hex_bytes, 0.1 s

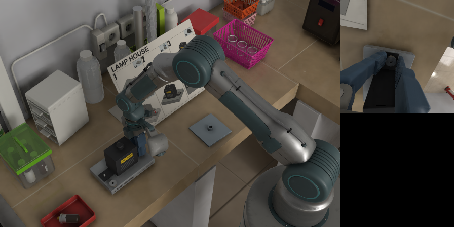R -108 1282 951, 9 99 -12, 63 -15 -76, 28. Camera 1328, 0 75 66, 100 0 0

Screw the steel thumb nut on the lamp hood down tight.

80A7FA8017FF810790E1A
